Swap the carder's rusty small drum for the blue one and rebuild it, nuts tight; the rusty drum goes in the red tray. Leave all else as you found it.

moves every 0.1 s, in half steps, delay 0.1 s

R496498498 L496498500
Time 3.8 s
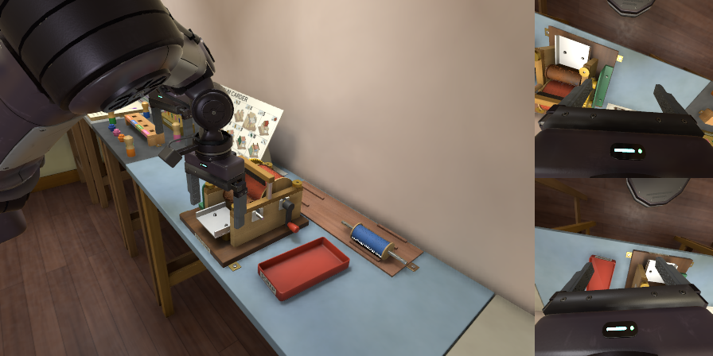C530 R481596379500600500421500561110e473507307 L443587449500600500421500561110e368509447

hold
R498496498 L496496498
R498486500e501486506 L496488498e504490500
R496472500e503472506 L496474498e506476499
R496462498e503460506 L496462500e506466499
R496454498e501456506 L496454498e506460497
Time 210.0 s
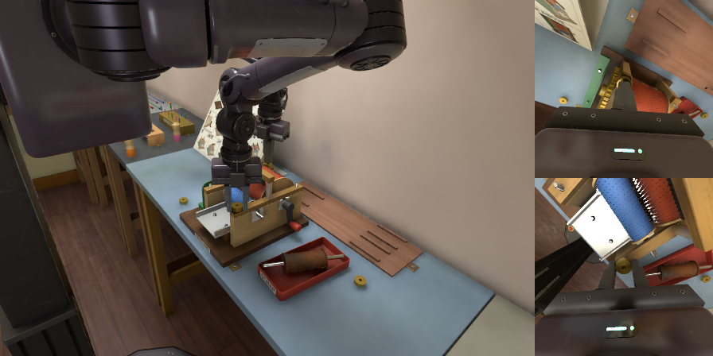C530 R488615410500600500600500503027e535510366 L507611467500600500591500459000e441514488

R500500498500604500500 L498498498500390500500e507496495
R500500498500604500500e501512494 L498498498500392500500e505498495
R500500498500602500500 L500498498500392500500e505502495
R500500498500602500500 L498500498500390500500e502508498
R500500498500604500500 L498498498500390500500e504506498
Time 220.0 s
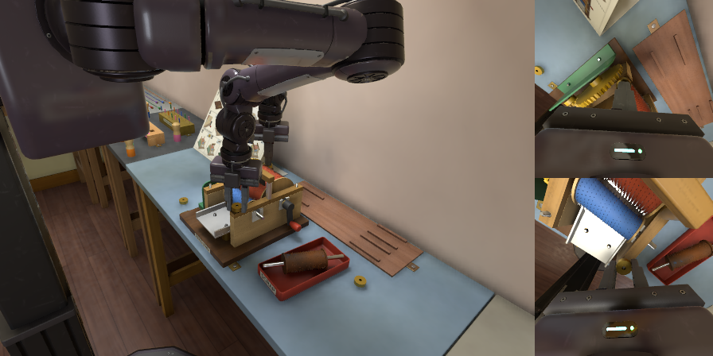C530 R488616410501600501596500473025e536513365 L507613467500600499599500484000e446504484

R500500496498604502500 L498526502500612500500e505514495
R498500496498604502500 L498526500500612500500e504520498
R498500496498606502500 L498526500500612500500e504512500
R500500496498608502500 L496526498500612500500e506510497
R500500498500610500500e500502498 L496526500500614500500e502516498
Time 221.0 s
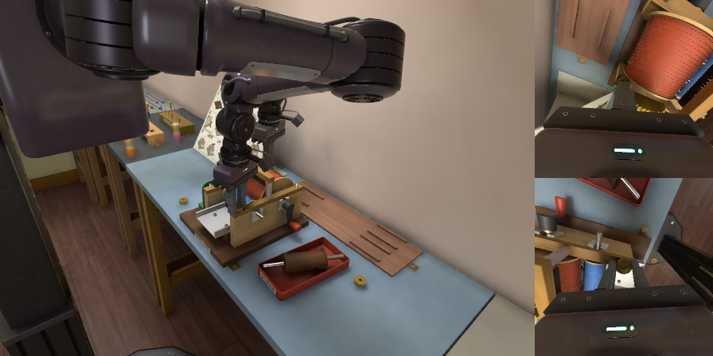C530 R488616410500600501439501420027e536520361 L507613467500600500438500421000e447502483

R498500496498602502500 L496526500500606500500e504520498
R498500498500564502500 L494526501500566500500e502522500
L494526501
hold
hold
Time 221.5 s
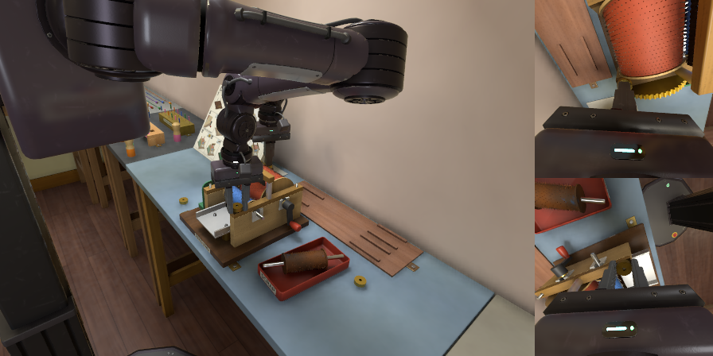C530 R488616410500600501407500464026e536520361 L507613467500600500405500470000e447502483

R498500500498506500510 L494518501
L494512501
L494504501
L494496501
L494490501
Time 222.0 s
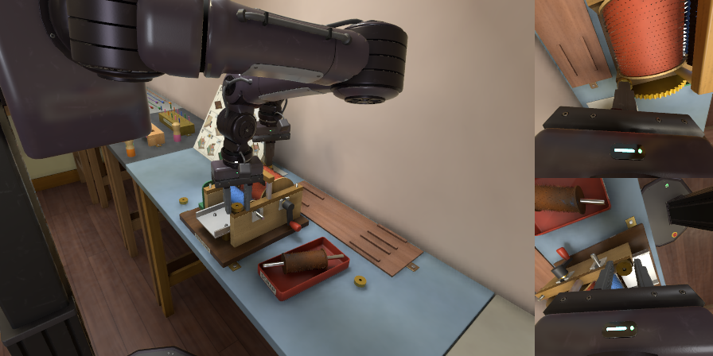C530 R489616410500600500406500466036e536520361 L507613467500600500404500470000e446502483

L496484497
L496488497
hold
hold
hold
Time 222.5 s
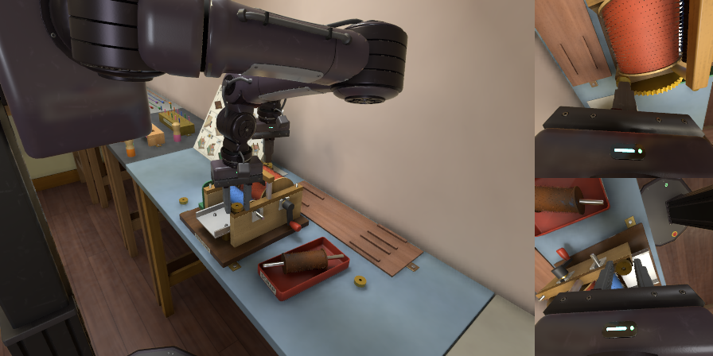C530 R488616410500600500406500467036e536520361 L506610467500600500404500471000e445501484

hold
hold
R498486500e501476508 L498486498
R498472500502498500506e501456510 L494472497500498500540
R498458498500488500500 L475466497500478500540
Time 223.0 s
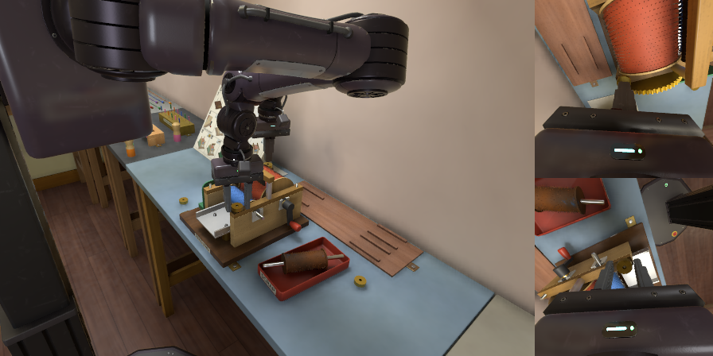C530 R489614410500600500406500467036e536518362 L507609467500600500404500471000e445500484

R503450496500474500500 L451472496500452500540
R525458489500458500500 L429482494500426500540
R550474480500442500500 L415492494500406500540
R573488471500428500500 L410500491500396500500
R588496463500420500500e509472420 L412500490500394500500
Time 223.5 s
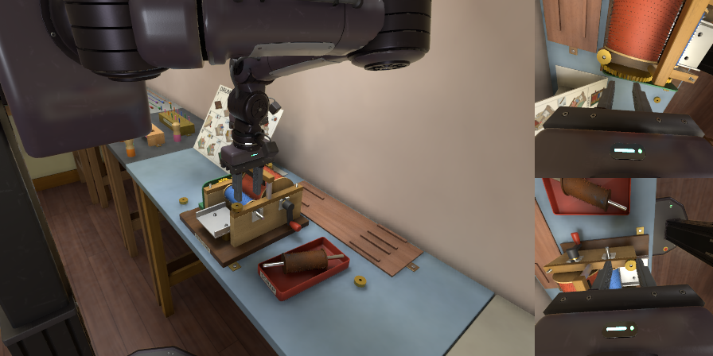C530 R497604407500600500425500433042e538508355 L490603466500600500440500420038e433499493

R594498463500414500500e503474425 L414500490500396502500e439518529
R592498465500408498500e498476434 L416500490500396502500e441514527
R589500465500406498500e495480444 L416500492500398500500e440516523
R587500465500404500500e494482452 L416500492500400500500
R585500468500402500500e493486461 L419502494500400500500
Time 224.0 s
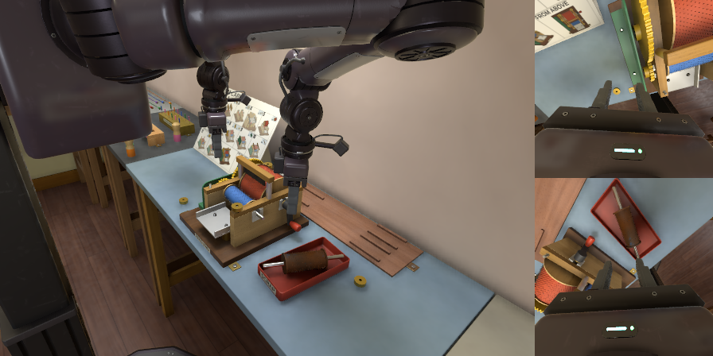C530 R523604397500600500500500400042e539501335 L467603463500600500534500406042e414504502

R585500466500402498500e494486464 L418506492500400500500
R587498465502400498500e493486475 L423518493500400502500
R589500465500398500500e494482485 L429536492498398502500
R587510467500398500500 L441552493498398500500
R581526470500400498500 L457566497500398500500
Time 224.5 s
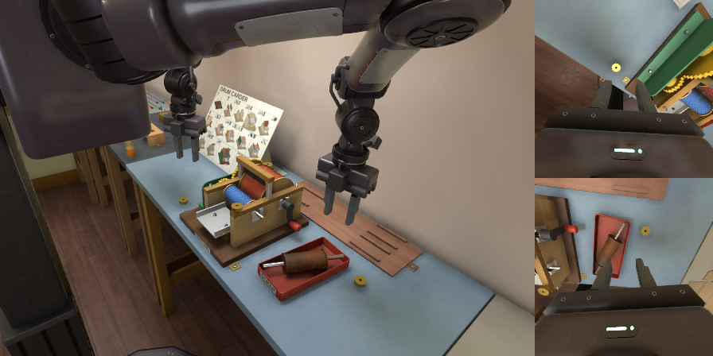C530 R547604388499600500581500442042e537496326 L446609461500600499597500475042e396510505

R569548474500404498500e507530507 L474576499500398500500e491540495
R550574480500406500500e509560509 L486582498500396500500e505542493
R530588484500412500500e508572513 L494574499500396500500e509544491
R513590492502420498500e504568518 L498554498500398500500e505536493
R502576498502430498500e503550524 L498530498500414500500e502524496
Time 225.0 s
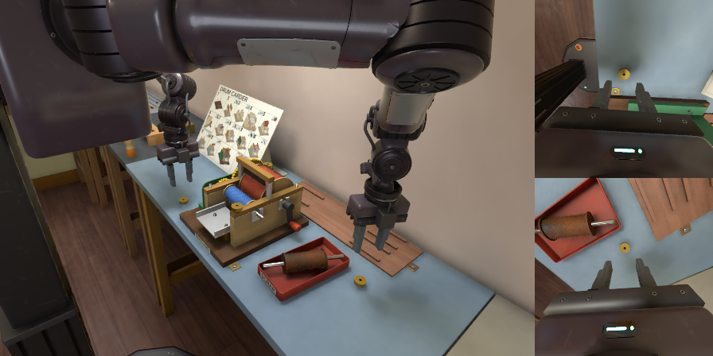C530 R562622383500600499597501525042e538507327 L441630461500600500574500567042e392522503

R496550500500440500500 L496512498500454500500
R496528498500454500500
hold
R498502498500494498500
hold
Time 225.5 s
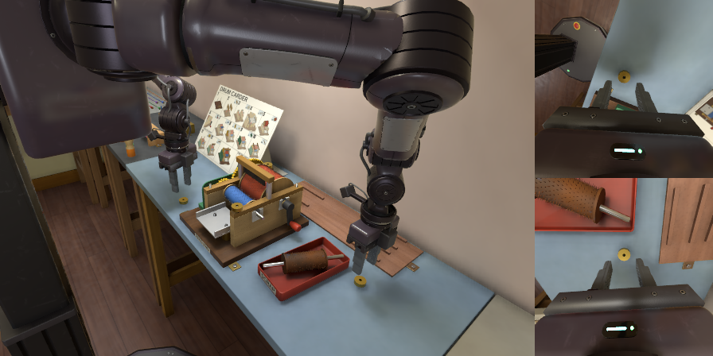C530 R562633383500600500579500562042e539513331 L441633461500600500551501586042e392525503

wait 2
L498500500
R498496500
hold
R498496500
hold
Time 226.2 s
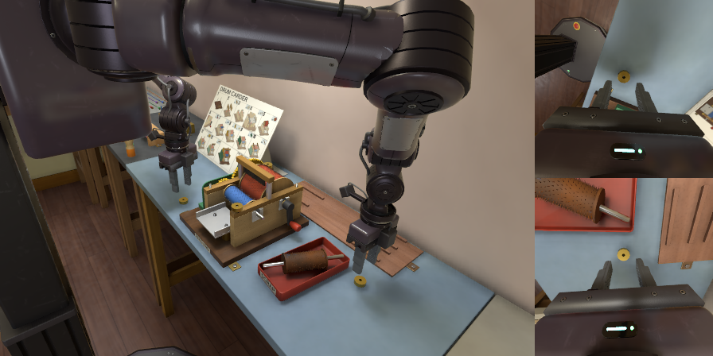C530 R562633383500600500578500562042e539513332 L441633461500600500551501586042e392525503

hold
R498508498 L498508498500476500500
R496520498 L498520498500452500500
R496536498 L498536500500440500500
R498546500 L500548500502436498500
R498544498 L498544498502456498500
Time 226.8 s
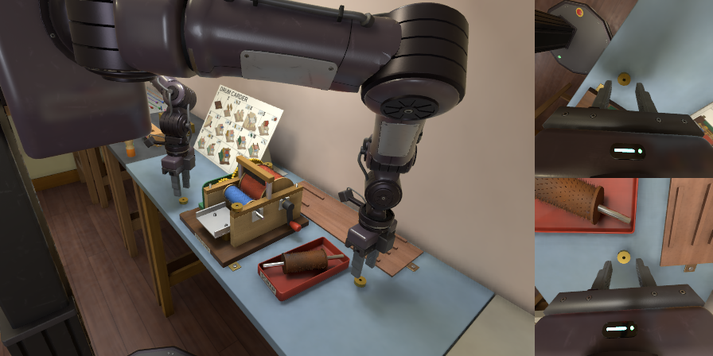C530 R562637383500600500578500562042e539516333 L441637461500600500523501597042e392529502

R498532498 L498532498500482500500e512514497
R498522498 L498522500e514506498
R498514500 L498516500
R498508498 L498508498
R498500498500500500475 L498502498500500500475
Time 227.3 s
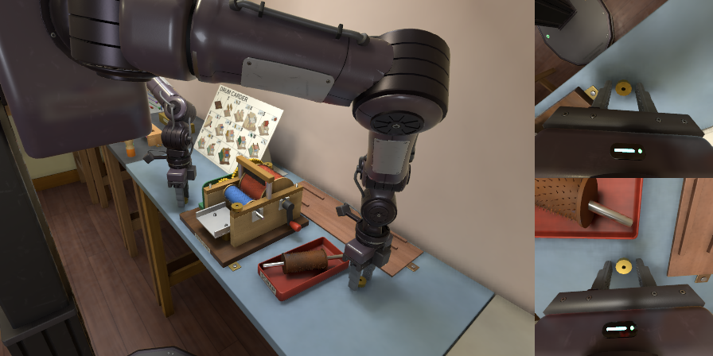C530 R562646383500600499578500562042e538521337 L441646461500600500503500600042e393533500

hold
hold
hold
hold
hold
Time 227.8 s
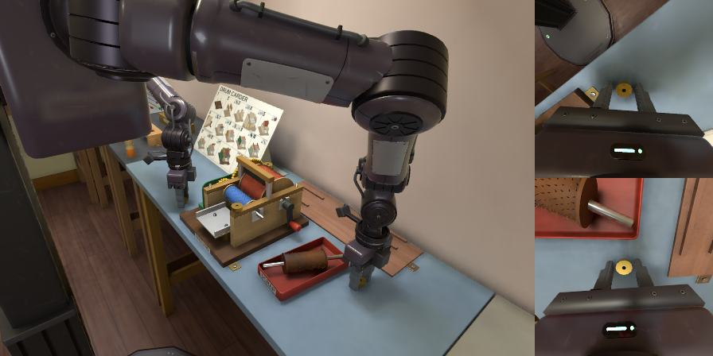C530 R562646383500600499578500562029e538521337 L441646461500600500503500600032e394533500

hold
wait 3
R498488498 L498488500
R498474498 L498474500
R498448500 L498450498
R496426500 L498428496500498500500
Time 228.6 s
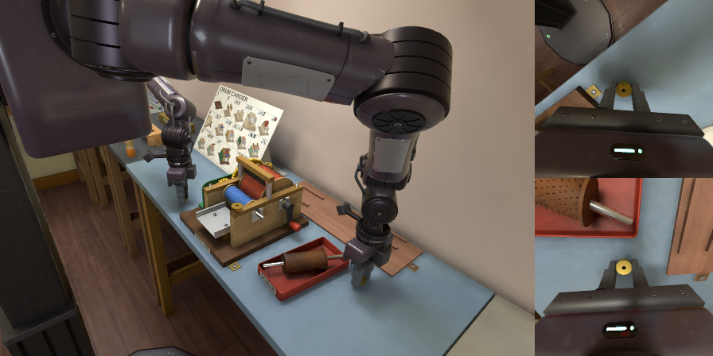C530 R562644383500600499578500562025e538520336 L441644461500600500503500600027e393532501

R496408500 L500412498500492500500
R494400503 L502404496500484500500e493460509
R490400513 L512404486500476500500e511466509
R481408528 L525410475500472500500e535472508
R469426548 L541430459500468500500e579468505
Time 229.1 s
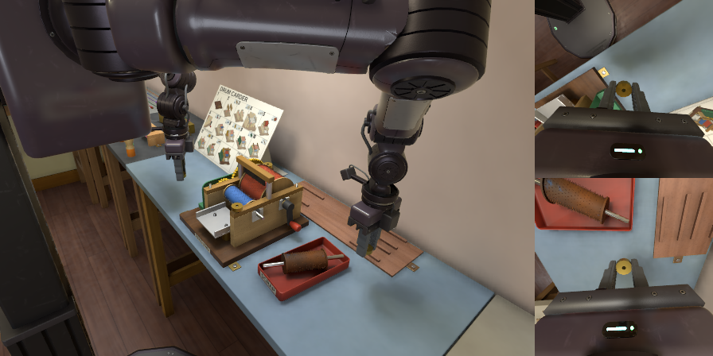C530 R561619384501600500578500562025e538507327 L443620460501600500491500600027e389523503

R460448567 L558452445500466500500e617458498
R451474580 L567474436498468502500e635462482
R448490587 L569490433498472502500e625478471
R444498587 L565500436500478500500e605500465
R442496588 L555504441500484498500
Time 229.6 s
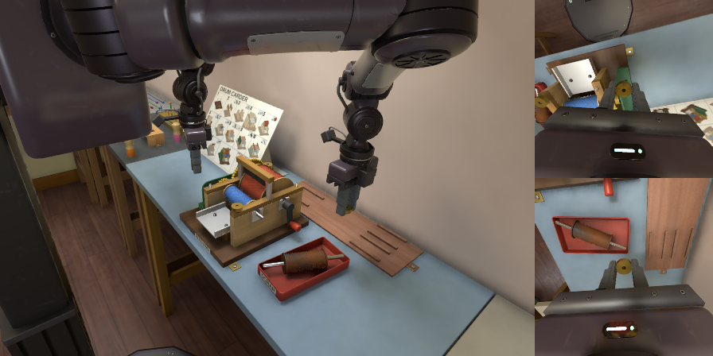C530 R550608403500600499578500562025e539503339 L459609445499600500463500593027e419514500

R442496586502500500500 L531510460500492498500
R442496588 L514512482
R444498589 L502510496
R446500587
R455502576
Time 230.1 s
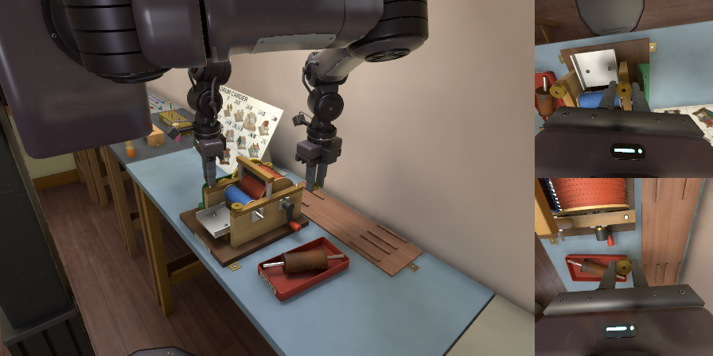C530 R535607427500600500579500562025e537505361 L468611436500600500456500590027e431517494

R462508557
R478514531
R491516509
R498512496
R500502496
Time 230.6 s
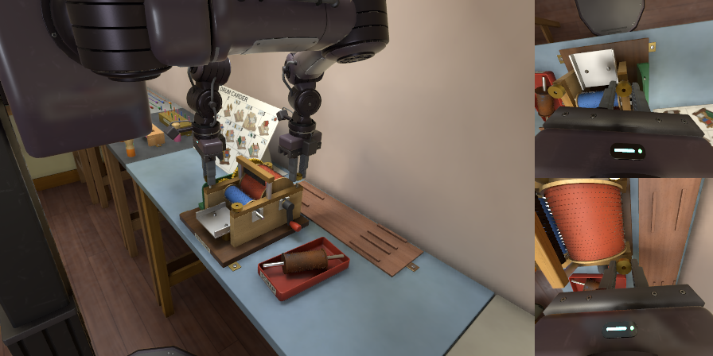C530 R527611441500600500579500562025e532509374 L467611436500600500456500590027e431517494

R500498498
hold
L498500498
R498504498 L498506498
R500512498 L498512498
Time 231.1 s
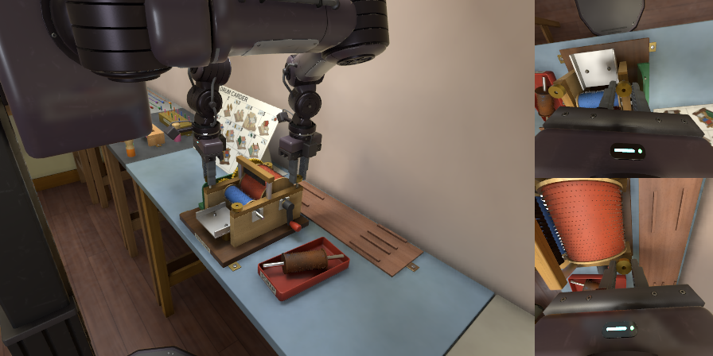C530 R527611441500600500578500562025e532509374 L468611436500600500456500590027e431518494

R500514498 L498514498
R498512498 L498514498
R498508498 L498508498
L498502498
hold
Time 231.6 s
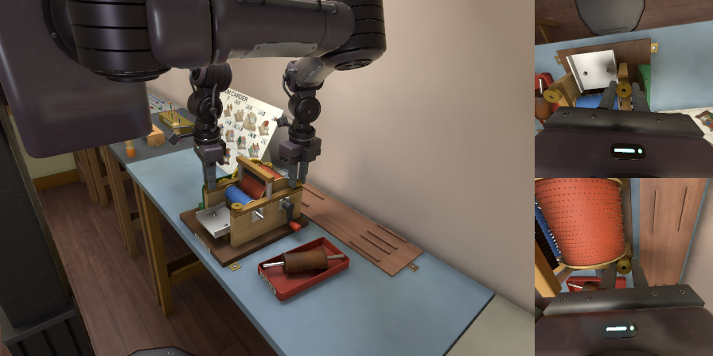C530 R527615441500600500578500562025e532511375 L468615436500600500456500590027e431520494

hold
R498500498500500500510 L498500498500544500500
L498500498500588500500e508480499
L498500498500602500500
L498500498500602500500
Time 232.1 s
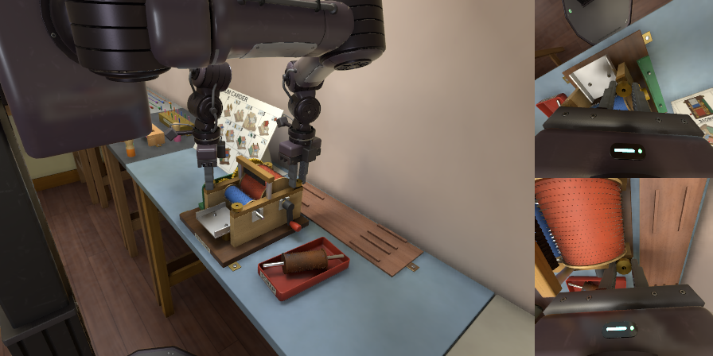C530 R527615441500600500578500562025e531511375 L468615436500600500497500600027e432518494

L498500498500602500500e513476492
R500496498 L498500498500602500500
R500484498 L498500496500602500500
R500474498e500482502 L498500496500604500500e511476493
R498470498 L498500496500604500500
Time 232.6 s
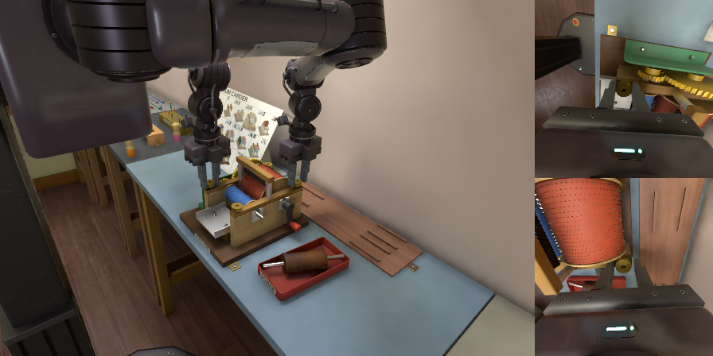C530 R527613441500600500578500562035e532511375 L468615436500600500581500558027e435511492

R498470496500500500465 L498500496500604500500e515476490
R498482496 L498500496500604500500
R498492498500494500500 L496500497500604500500e515470488
R498498498500456500500 L496500497500602500500
R498498500500418500500 L496498497500602500500
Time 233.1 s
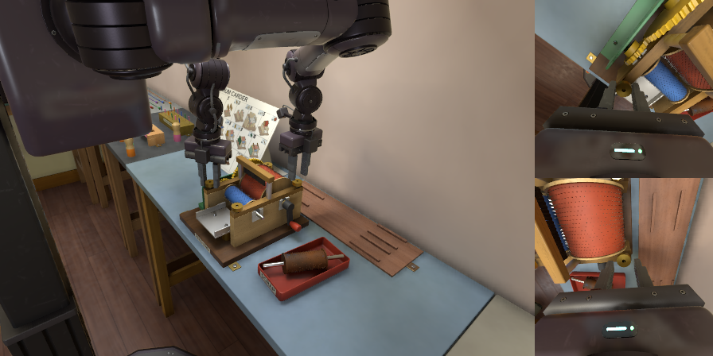C530 R527608441500600500574500567034e532506374 L468615436500600500593500464027e439504490

R498500498500402500500 L496498497500602500500
R498498498500400500500 L496498497500602500500
R496498497500414500500 L496498497500588500500e502496498
R498498498500430500500 L496498497500572500500
R498498500500436500500e484470520 L494498497500566500500e498502500
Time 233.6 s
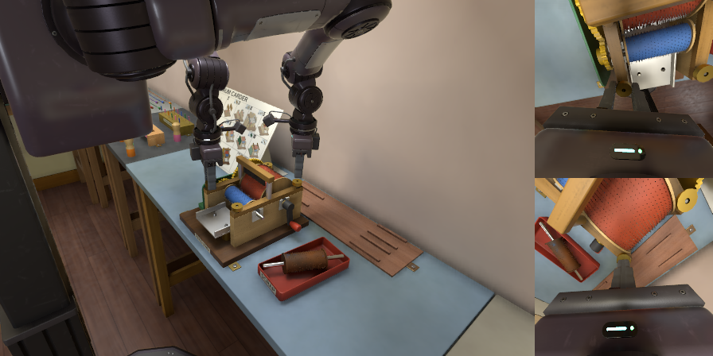C530 R527609441500600500498500600000e530500377 L468615436500600500530500405027e442499487

R496506498500458500500e481472524 L494498497500578500500e495506505
R496518497 L494498499500594500500
R498524496500498500500 L494498499500600500500e500500500
R500526496 L494498499500602500500e498502500
R498518498e495514511 L496498498500604500500e497506504
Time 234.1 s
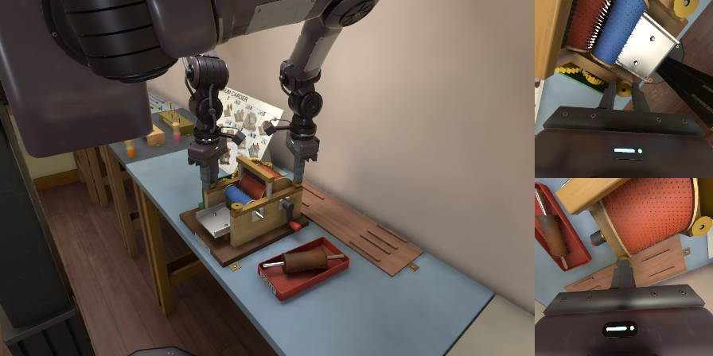C530 R528612441500600500473500596000e527496380 L468615436500600500449500414027e442498487

R496520498500504500500 L496498498500604500500
R496520498500538500500 L496498498500602500500e500500500
R496520498500582500500 L496498498500600500510e498502500
R496520498500604500500 L496498498500568500509
R496520498500610500500 L496498500500528500500
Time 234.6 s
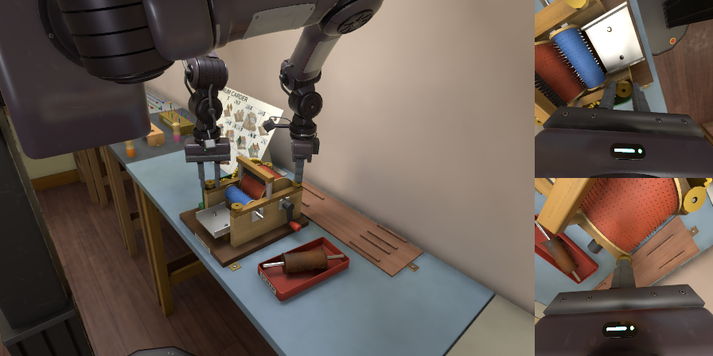C530 R528612441500600500513500599000e528499380 L468615436500600500400500490027e442498487

R496520498500612500500
R496520500500612500500 L500500502
R496520500500610500500 L502500502
R496520500502610500500 L502500502500496500500
R498520502500612500500 L500500502500464500500
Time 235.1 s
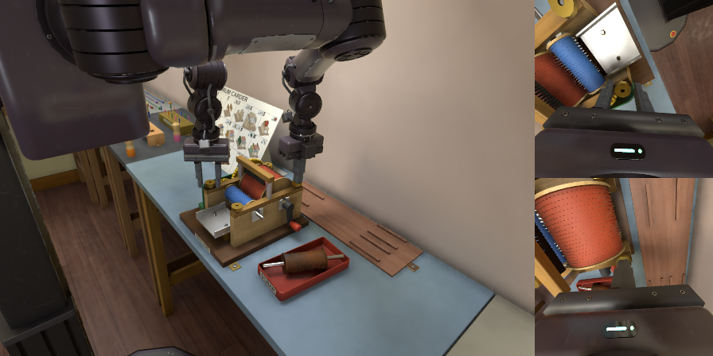C530 R527612441500600500592500539000e531508376 L467615436500600500400500496036e442498487

R498518502500612500500 L500500502500422500500
R498518502500612500500 L500500502500402500500
R500518500500612500500e499532494 L500500502500398500500
R500518500500612500500e498530496 L500500502500396500500
R500518498500612500500 L500500502500396500500
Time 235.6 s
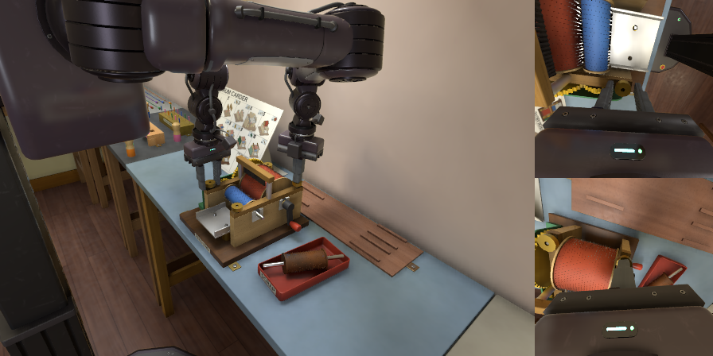C530 R527612441500600500580500440000e532516373 L468615436500600500432500427036e439504490

R500518498500612500500e498526496 L500500500500398500500
R500518498500612500500e498514498 L498500498500398500500
R500518498500612500500e496516502 L500498500500396500500
R500518498500610500500e496516502 L500498500500396500500
R500518496500610500500e498506502 L500500500500398500500
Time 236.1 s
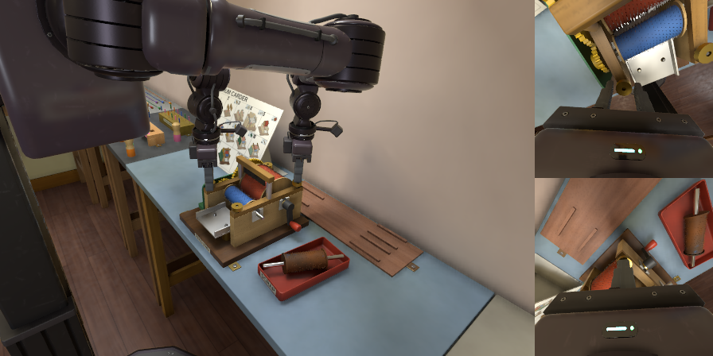C530 R527612441500600500488500401000e532520372 L468615436500600500524500403036e435511492

R498518496500612500500e498508502 L500502500500398500500
R498518498500612500500e498506500 L500500500500398500500
R498518498500612500500e496514502 L500500500500396500500
R498518498500610500500e496512502 L500500500500398500500
R498518498500610500500e498510502 L500500500500398500500e498500500
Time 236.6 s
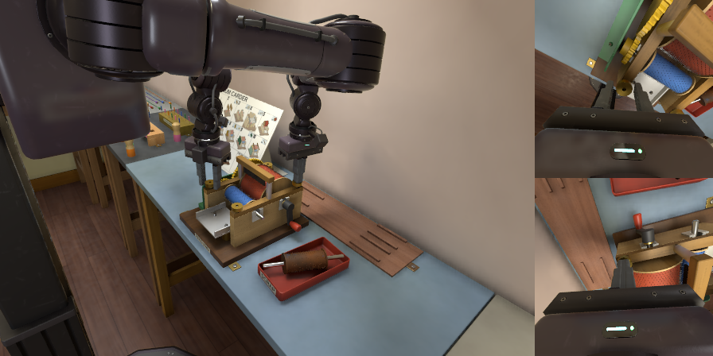C530 R527612441500600500408500460000e532520372 L468615436500600500594500466036e432518494

R498518498500610500500e498506502 L498500500500396502500e504494500
R498518498500610500500e498510498 L500498500500396500500
R498512500500574500500e498510500 L500500500500398500500e498502500
R498504500500530500500 L498500500498398500500e500494500
R498496500e500490502 L500500500500396500500
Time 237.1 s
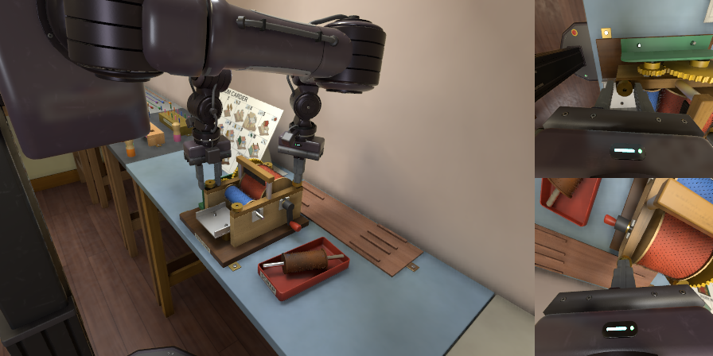C530 R527612441500600500409500541000e532520372 L468615436500600500580500560036e432519494

R498488500e502482502 L498500500500396500500e502494498
R496486498e500486502 L498498498500396500500
L496496497500398500500
L496500497500398500500e492518501
L498500498500400500500
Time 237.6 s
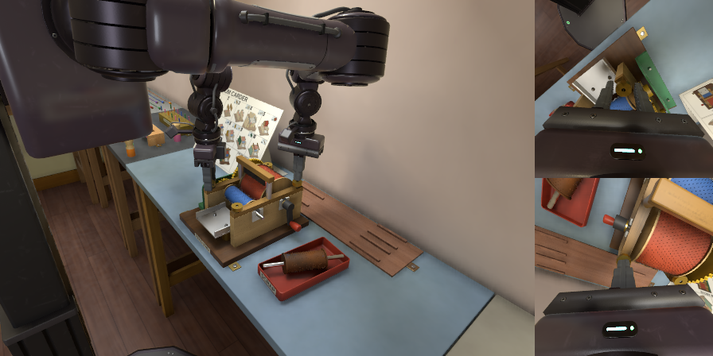C530 R527610441500600500410500543000e533517372 L468615436500600500494500600036e431520494

R500500498 L500500500500432500500
L500500500500474500500
hold
L498500496500500500481
hold
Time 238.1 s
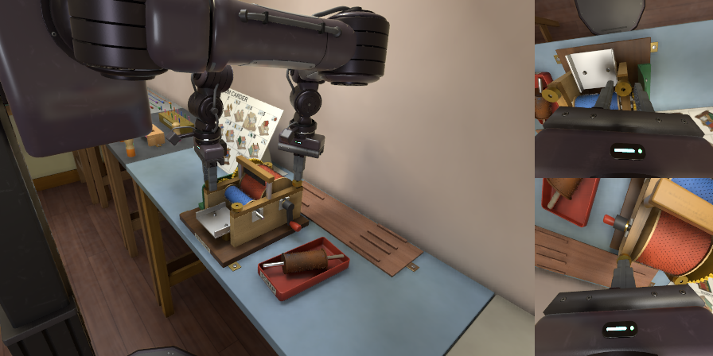C530 R527610441500600500410500543000e533517372 L468615436500600500456500590036e430522494

hold
hold
hold
hold
R498500498500454500500 L498498498500544500500
R498500498500408500500e496462515 L498498498500588500500e510478499
